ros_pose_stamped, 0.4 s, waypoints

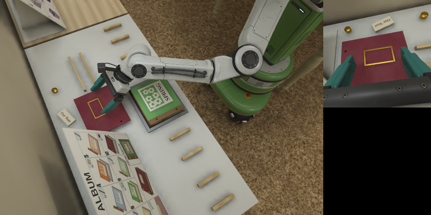R 1050 18 74, 75 0 -66, 0 -100 0, 94. Base. Camera 1069 420 773, -26 -34 -90, -87 50 6
pose: {position: {x: 1.0497, y: 0.0182, z: 0.0739}, orientation: {x: -0.911, y: -0.002, z: -0.413, w: 0.000}}
gripper: {position: 0.0936}
base: {forward: 0.0000, left: 0.0000, turn_left: 0.000}

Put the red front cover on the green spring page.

pose: {position: {x: 1.0629, y: 0.0182, z: 0.0404}, orientation: {x: -0.911, y: -0.002, z: -0.413, w: 0.000}}
base: {forward: 0.0000, left: -0.0001, turn_left: 0.000}
